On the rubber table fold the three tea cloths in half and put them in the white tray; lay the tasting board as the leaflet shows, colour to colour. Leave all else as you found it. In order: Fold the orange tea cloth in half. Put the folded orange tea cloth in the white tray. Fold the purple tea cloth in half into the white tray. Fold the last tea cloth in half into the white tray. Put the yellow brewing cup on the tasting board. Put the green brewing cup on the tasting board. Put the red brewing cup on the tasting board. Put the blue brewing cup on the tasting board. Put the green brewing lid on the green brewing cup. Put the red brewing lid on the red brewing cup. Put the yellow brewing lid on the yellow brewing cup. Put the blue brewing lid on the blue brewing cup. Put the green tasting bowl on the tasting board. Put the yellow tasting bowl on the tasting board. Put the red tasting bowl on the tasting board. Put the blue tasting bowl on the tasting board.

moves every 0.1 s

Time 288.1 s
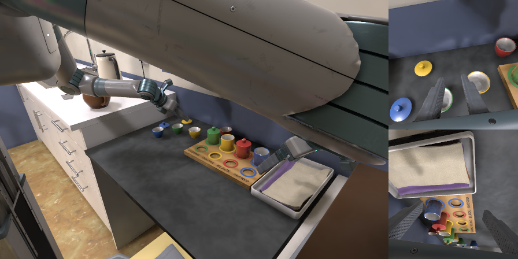C527 R558611395475580554409500458127e530520295 L481620510551572547568500427036e363561491

L492511556501493500500
L495511553501493500500
L497510548500494500500
L499509541500494499500
L499507534e511497507
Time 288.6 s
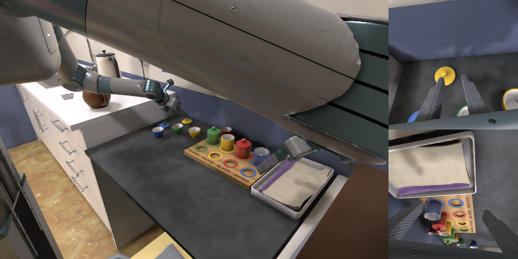C527 R558611395475580554409500458127e530520295 L479625533546571553576500434036e364559495

L500506527501496499500e510497505
L500504521e509498504
L500502513
L500500507500499500500
hold
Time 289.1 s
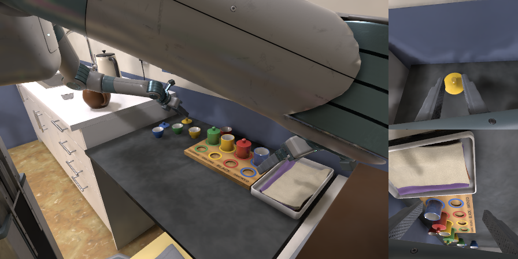C527 R558611395475580554409500458127e530520295 L479627541545571555578500437036e367558496

hold
L499499499
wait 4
L500499498
hold
hold
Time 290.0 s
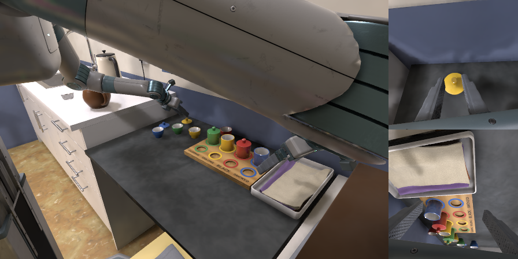C527 R558611395475580554409500458127e530520295 L479627541544571555578500437036e367558496

hold
hold
L502505502
L505511506
L507517509
L508519510
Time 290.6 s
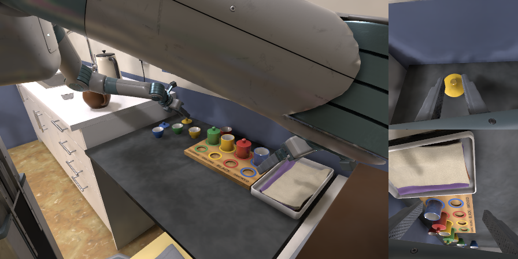C527 R558611395475580554409500458127e530520295 L481630543544571555578500437036e369559495

L507517508
L505512506
L502507503
hold
hold
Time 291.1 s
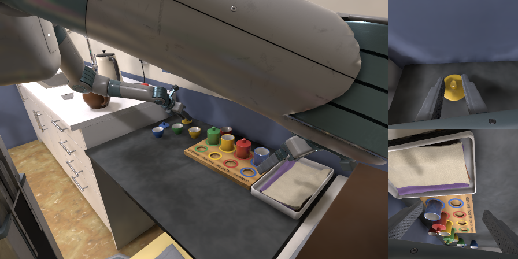C527 R558611395475580554409500458127e530520295 L483636545544571555578500437036e373561494

hold
hold
L500499499500500500497
L500499499500500500497
L499499499500500500497
hold
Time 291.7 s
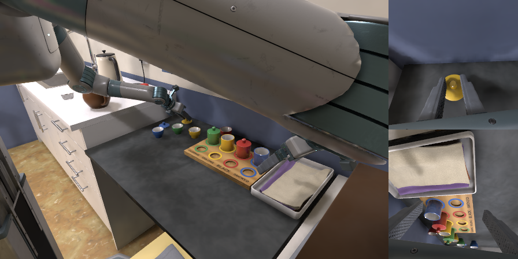C527 R558611395475580554409500458127e530520295 L483636545544571555578500437030e373561494

L499498500500500500497
hold
L500498500500500500497
hold
L499499499500500500497
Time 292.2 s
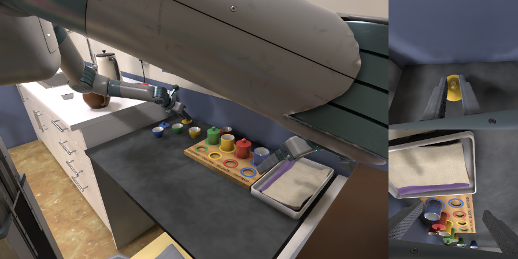C527 R558611395475580554409500458127e530520295 L483635545544571555578500437021e373561494

hold
L499499499500500500497
hold
L499499500500500500497
hold
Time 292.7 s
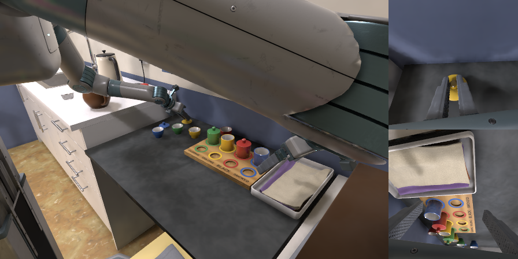C527 R558611395475580554409500458127e530520295 L483635545544571555578500437015e373561494

L499499499500500500497
hold
L499499499500500500497
L500499499500500500497
L500499499500500500497
L500499499500500500497
L499499499500500500497
L499499500500500500497
L499499500500500500497
L499499500500500500497
L499499500501500500497
L499499501501500500497
hold
L499499500500500500500
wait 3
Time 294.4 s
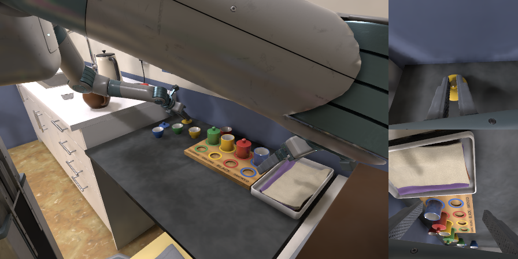C527 R558611395475580554409500458127e530520295 L483635546544571555578500437015e373561494

L500495500
L499491500500500500497
L500483499
L499477498500500500497
L498470493500501499497
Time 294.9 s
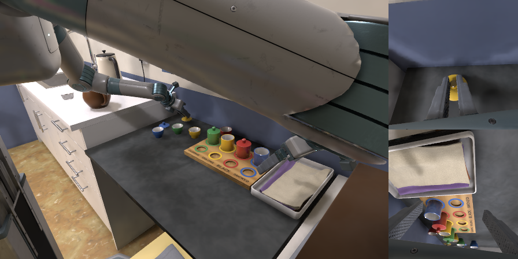C527 R558611395475580554409500458127e530520295 L483630545544571555578500437015e372560495

L496467488500502500497e489488512
L495470478500504500497e487490510
L494477470500505500500e487493505
L494484461500505500500e487499498
L494488453500505500500e487503493
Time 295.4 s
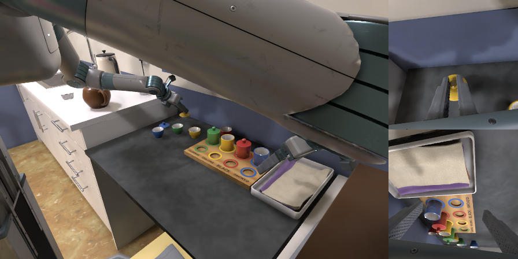C527 R558611395475580554409500458127e530520295 L481621535547571552574500433015e366556498

L494491446500506500500e489507489
L496492442500506500500e491510486
L498494440500506500500e494512484
L501494440500506499500e498514483
L504493443500506499500e502515482
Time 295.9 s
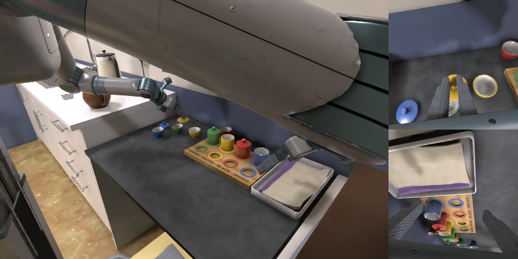C527 R558611395475580554409500458127e530520295 L480618512551571548569500427015e362560493

L507493446500506500500e507515482
L510492447500505500500e511516481
L512492447500505500500e514516480
L514492447500505500500e517518479
L517492447500506500500e520518478
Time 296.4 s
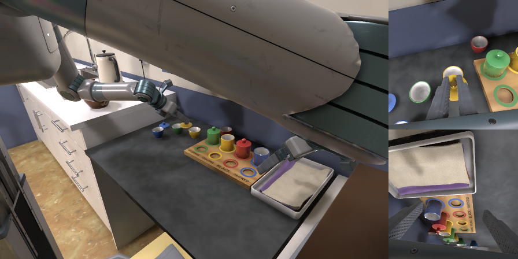C527 R558611395475580554409500458127e530520295 L485615491555571545563500422015e366567485

L520493449500506500500e524518478
L524493451500506499500e528517477
L528494454500505500500e532516477
L532495457500505500500e536514478
L536495459500506500500e539512478
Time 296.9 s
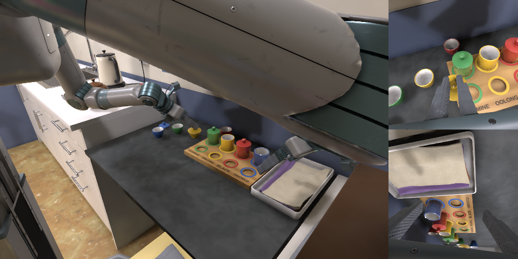C527 R558611394475580554409500458127e530520295 L495614473557571541558500418015e377573475

L538496461500506499500e541510479
L539496464499506499500
L540497468499505500500
L541498475500505500500
L542498483500504500500
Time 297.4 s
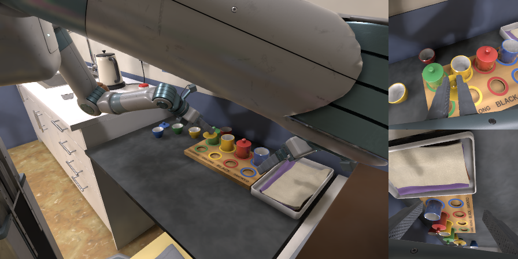C527 R558611394475580554409500458127e530520295 L513613459561571536551500414015e393577467

L540499494500504499500
L537499503
L530501510500503500500e527492506
L524502512e522492507
L519504513e517493507
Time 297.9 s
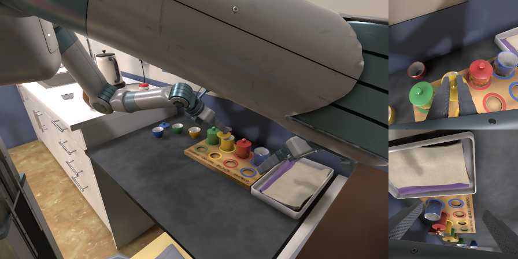C527 R558611394475580554409500458127e530520295 L527613460562571534548500412015e405575467

L515505512e513495505
L511504510e510496504
L507503508
L504501505
L501500503500500500497
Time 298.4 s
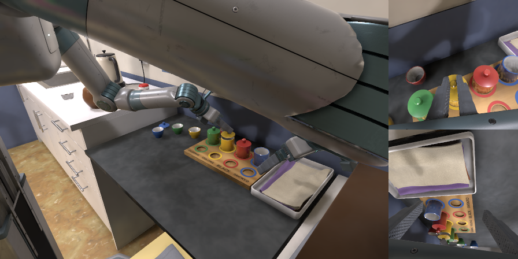C527 R558611394475580554409500458127e530520295 L531615464562571534547500412015e408574468

L500499501500500500497
L499499500500500499497
L499499500500500499497
L499499500500500500497
L499499500500500500497
L499499500500500500497
hold
L498499500500500500497
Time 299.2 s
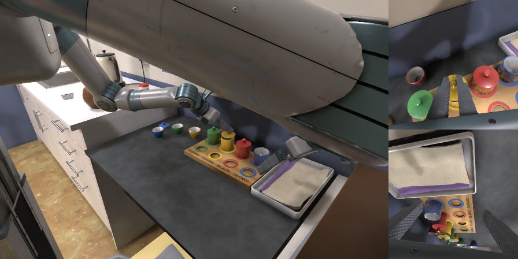C527 R558611394475580554409500458127e530520295 L531615464562571534547500412015e408574468

L498499500500500500497
L499498500500500500497
L499499500500500500497
L498501500500500500497
L497504500500500500497
L496506500500500500497
L497507500500500499497
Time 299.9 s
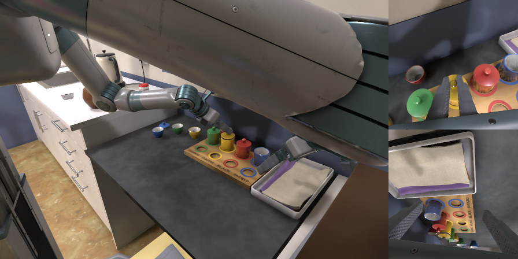C527 R558611394475580554409500458127e530520295 L531617464562571534547500412015e408574468

L498506500500500499497
L499505500500500500497
L499502500500500500497
L499501500500500500497
hold
L498499500500500500497
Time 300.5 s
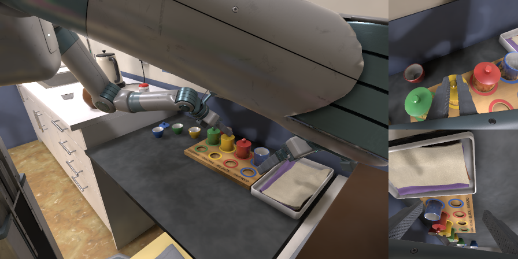C527 R558611394475580554409500458127e530520295 L531619464562571534547500412015e407574467

hold
hold
L499499501500500500521
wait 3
L499499500
hold
hold
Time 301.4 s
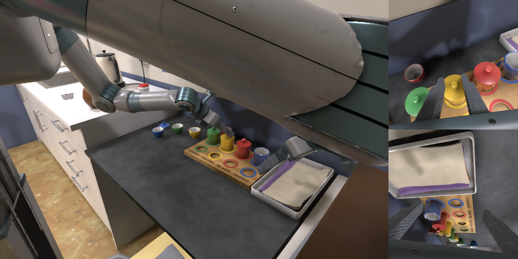C527 R558611394475580554409500458127e530520295 L531619464562571534547500412036e407574467

hold
L498496499
L495491498
L491484496
L487477494
L480478493500499500500
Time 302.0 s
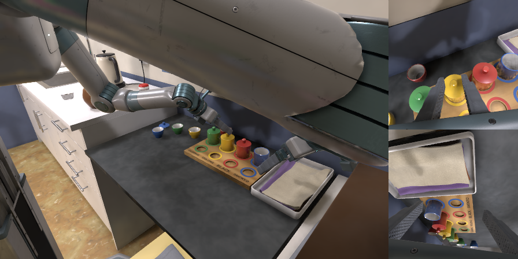C527 R558611394475580554409500458127e530520295 L529615463562571534547500412036e406574468

L472484495500497500500e484503502
L461492500500495500500e474504503
L450497507499494500500
L441500515499493500500
L438501523499493500500
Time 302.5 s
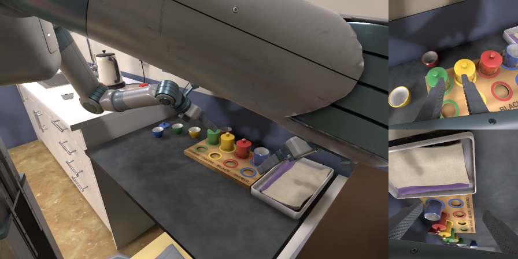C527 R558611394475580554409500458127e530520295 L510611464559571537553499415036e394576469

L440501530500492500500e450495517
L446502535500492501500
L453503539500491501500
L457506541500491501500
L459508543500491501500
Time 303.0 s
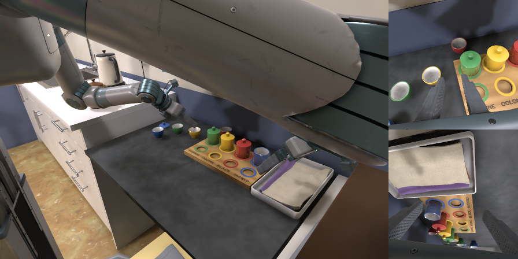C527 R558611395475580554409500458127e530520295 L492612477555572543562500421036e375573476

L458510543500491501500e465485517
L458511544499491501500e466484518
L458512544499490501500e467483517
L458513544500490501500e468483515
L459513544500490500500
